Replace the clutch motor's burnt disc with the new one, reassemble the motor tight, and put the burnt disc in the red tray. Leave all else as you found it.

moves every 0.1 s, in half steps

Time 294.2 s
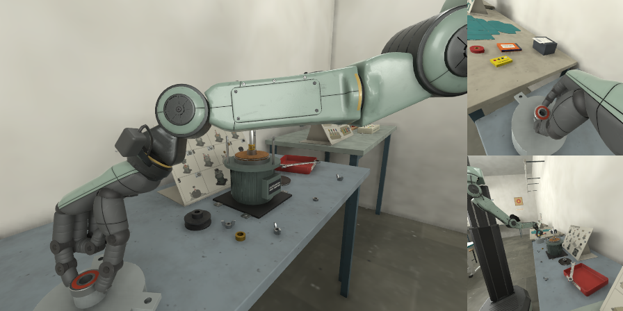C515 R448562315492594467403500523019t520530649i521582650m508553589r487548580e567494330

Rt500505498i501489498m500500498r500501497
Rt501509498i502485497m500500496r500500496
Rt501511498
Rt501512498m500500496r500500497
Rm500500496r500500497
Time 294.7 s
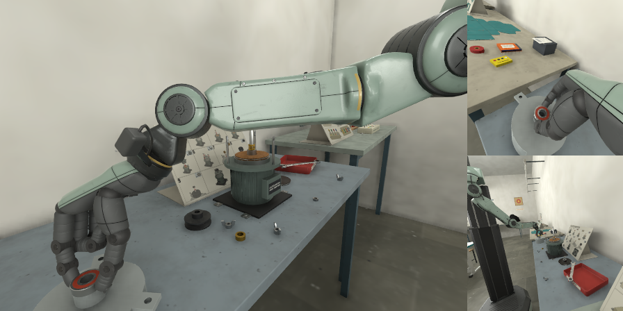C515 R448562315492594467403500523018t520529649i521578650m508553585r487548575e567494330

R500494500m500500496r500500497
R500486500m500500496r500501497
R502478500t501510498i501490498m500500496r500501497
R503472504t501506499i501494499m500500497r500501497
R511462522r500501498
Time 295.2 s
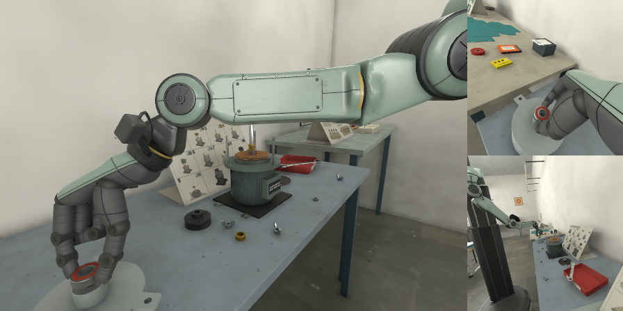C515 R448558315492594467403500523018t519529649i521579650m508553578r487550570e569496330

R523456543
R536452563i500493498
R544448578t501508499i500492498r500501499
R549452585t501509498i501491497m500501499
R549454587t501511498i501490498r500501499
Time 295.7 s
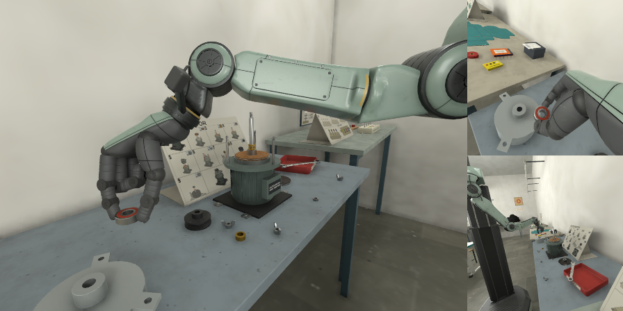C515 R458544333491594467403499523018t520529649i520579650m508553577r487551569e578503337

R549456587t502512497i502489497m500501499
R549456587t501513497i502487497m500500499r500500499
R551458589
R551458591
R549460589
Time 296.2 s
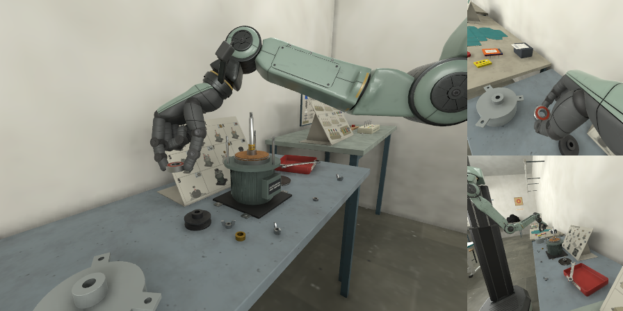C515 R472532357491594467403499523018t519530648i521579650m508554576r487551568e585506347

R549460589
R551460591
R551462591
R551462591
R551462591
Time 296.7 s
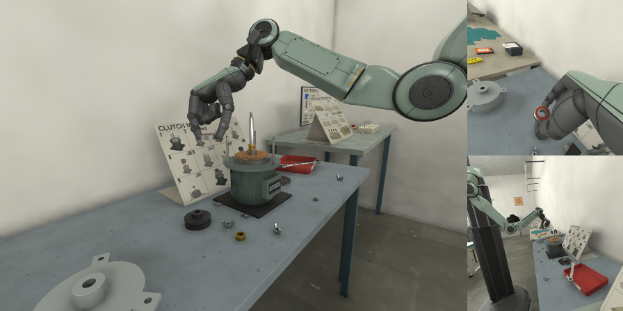C515 R486522382492594467403499523018t519530648i521579650m508554576r487551567e589505358

R551464591
R553466592
R553466592
R553466592
R551470591
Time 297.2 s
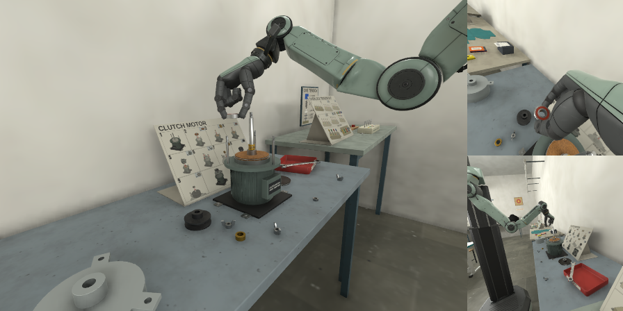C515 R501512407492594467403500523018t519530648i521579650m508554576r487551567e592500372

R549472589
R544478580
R538484565
R528492548
R520498533
